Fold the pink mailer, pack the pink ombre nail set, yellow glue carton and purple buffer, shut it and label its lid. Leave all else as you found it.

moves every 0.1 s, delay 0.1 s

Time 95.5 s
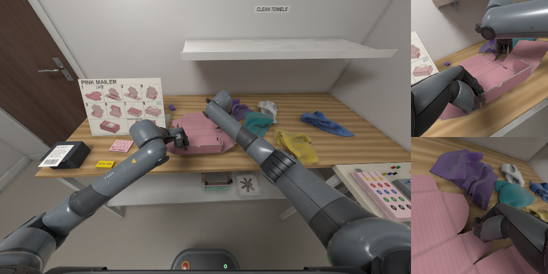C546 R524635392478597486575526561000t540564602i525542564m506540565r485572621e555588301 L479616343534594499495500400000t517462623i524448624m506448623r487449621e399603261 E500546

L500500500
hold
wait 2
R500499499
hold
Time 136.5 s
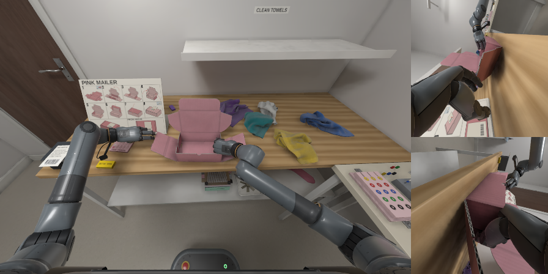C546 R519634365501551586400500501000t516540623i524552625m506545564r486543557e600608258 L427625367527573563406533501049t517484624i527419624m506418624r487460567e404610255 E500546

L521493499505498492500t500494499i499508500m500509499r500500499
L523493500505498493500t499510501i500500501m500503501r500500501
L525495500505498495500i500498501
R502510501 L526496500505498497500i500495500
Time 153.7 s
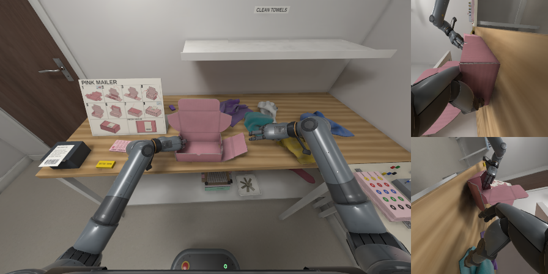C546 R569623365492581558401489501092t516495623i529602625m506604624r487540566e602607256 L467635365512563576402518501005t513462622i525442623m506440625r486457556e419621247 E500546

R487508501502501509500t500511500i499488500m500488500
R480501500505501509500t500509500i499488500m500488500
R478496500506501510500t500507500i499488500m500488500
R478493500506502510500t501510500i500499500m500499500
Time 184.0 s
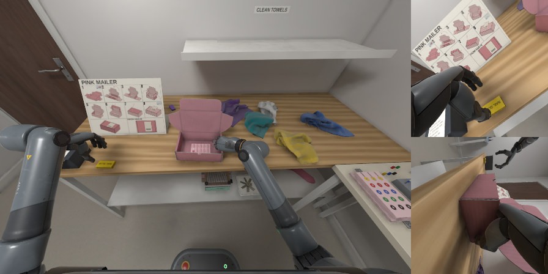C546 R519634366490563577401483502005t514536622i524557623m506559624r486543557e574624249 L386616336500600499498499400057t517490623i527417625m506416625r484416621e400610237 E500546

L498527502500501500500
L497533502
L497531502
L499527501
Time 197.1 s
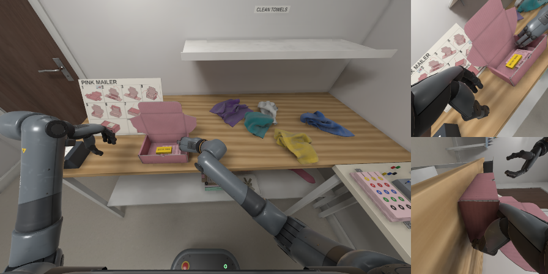C546 R477634364486564576402483497027t516525623i525568624m506570625r487540560e564620264 L402605335500600500474500403043t517483623i526424624m506424625r485424621e403612244 E500546

Rt501498500i500502500r500500507
Rr500501507
R499495500r500501507
R499479501r500502506
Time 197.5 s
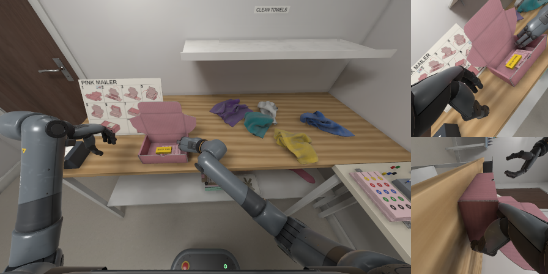C546 R477634364486563576402482497032t517523623i526571624m506571625r487540568e564620264 L402605335500600500474500403043t517483623i526424624m506424625r485424621e403612244 E500546

R502465500r500501501 L499500500
R510460495500501500500r500500496
R522465490499502500500 L501499499
R536476486498504500500
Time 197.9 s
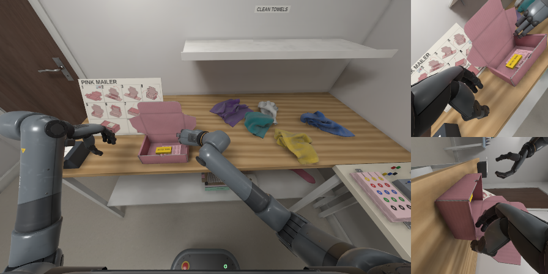C546 R480619362487564576402483498032t517523623i526571624m506571625r487541569e566619267 L402605335500600500474500403043t517483623i526424624m506424625r485424621e403612243 E500546

R546486486497505500500e525503481
R551491489497505500500r500500499e526501480
R553495494497505500500 L500500500
R554498500497505499500
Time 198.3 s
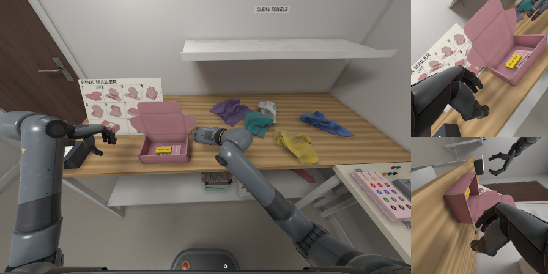C546 R500614357492567574402483505032t517523623i526571624m506571625r487540567e576619260 L402605335500600500474500403043t517483623i526424624m506424625r485424621e403612244 E500546

R554500503498504499500
R554500504498504500500e528491485
R554500504498504500500e525491485
R553500503498504500500e524489486
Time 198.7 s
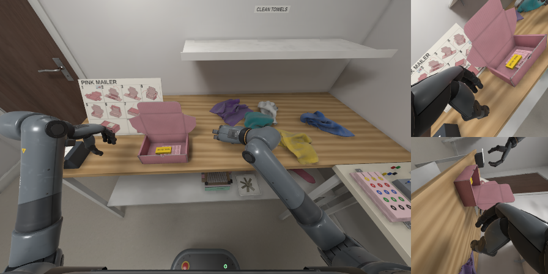C546 R523614358497569572402483512032t517523623i526571624m506571625r487540567e590616254 L402605335500600500474500403043t517483623i526424624m506424625r485424621e403612243 E500546

R553500503498504499500e524488486
R553500504498504499500e522487488
R554500504498504500500e520487488
R554500504498504500500e518487489
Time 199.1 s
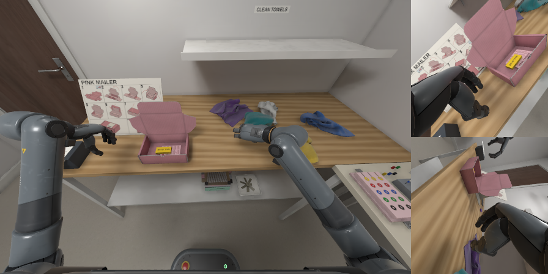C546 R547614360502571570403484518032t517523623i526571624m506571625r487540567e600611248 L402606335500600500474500403043t517483623i526424624m506424625r485424621e403612243 E500546

R553500504498504500500e516488491
R554501504497504500500e515488492
R553500504497504499500e513488494
R553500504498504499500e511489496
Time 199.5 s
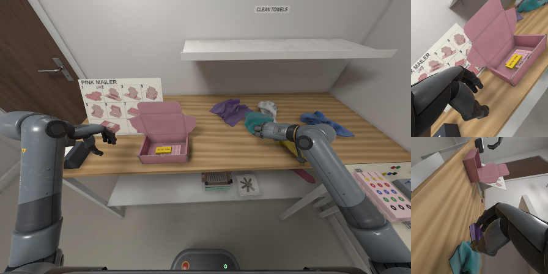C546 R570614362505574568404485524032t517523623i526571624m506571625r487540567e607606243 L402605335500600500474500403043t517483623i526424624m506424625r485424621e403612243 E500546

R549500503498503500500
R543500502498503500500
R529499502
R513500501
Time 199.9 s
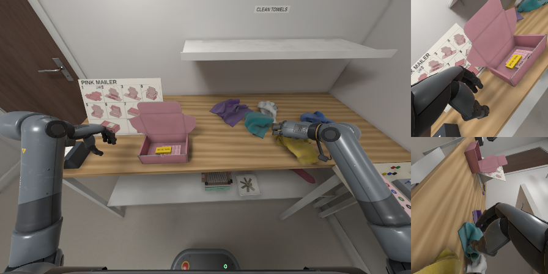C546 R590614363509575565405486529032t517523623i526571624m506571625r487540567e612601242 L402605335500600500474500403043t517483623i526424624m506424625r485424621e403612243 E500546

hold
hold
hold
hold
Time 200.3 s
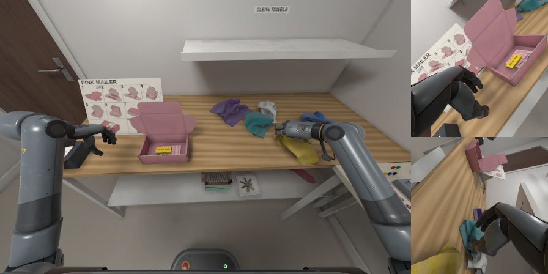C546 R592614364509575565405486529032t517523623i526571624m506571625r487540567e612601242 L402605335500600500474500403043t517483623i526424624m506424625r485424621e403612243 E500546

hold
R500499500
hold
R500499499
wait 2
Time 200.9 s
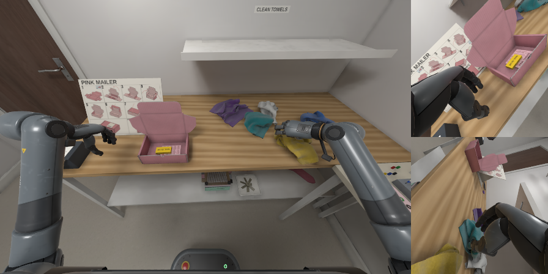C546 R591614363509575565405486529032t517523623i526571624m506571625r487540567e612601242 L402605335500600500474500403043t517483623i526424624m506424625r485424621e403612243 E500546

hold
Rt500496501i500505501m500497498
Rt500485502i502516502m500483486
Rt500474501i502524502m500477470
Rt500470498i502527498m500478457
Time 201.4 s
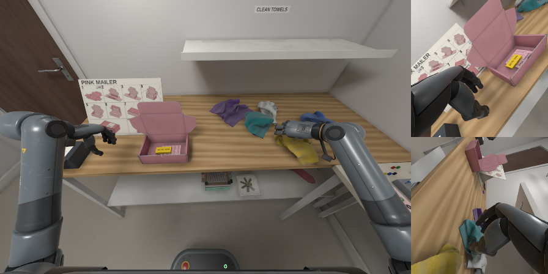C546 R592614363509575565405486529040t517514625i527582626m506559616r487540567e612601242 L402605335500600500474500403043t517483623i526424624m506424625r485424621e403612243 E500546

Rt500478497i502518497m500489469
hold
Rm500499494
Rm500501495
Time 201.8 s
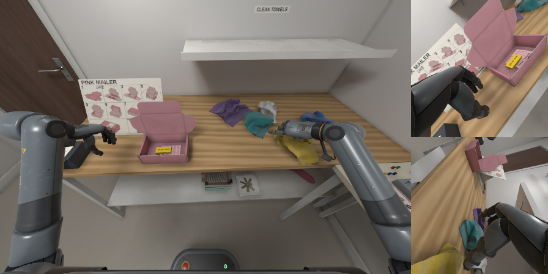C546 R592614363509575565405486529069t517488622i529604624m506543579r487540567e612601242 L402605335500600500474500403043t517483623i526424624m506424625r485424621e403612243 E500546

B500500501
B503500507
B509500519
R499500502 B516500533
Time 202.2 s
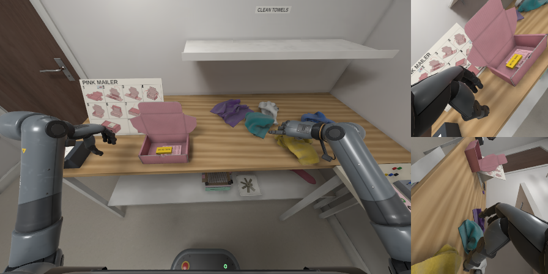C546 R591614364509575565405486529071t517487622i529605624m506544575r487540567e612601241 L402605335500600500474500403043t517483623i526424624m506424625r485424621e403612244 E500546

L498502502 B522501546
B527501556
L498501500 B531502564
R499500500 L499500499500499500500 B534502569
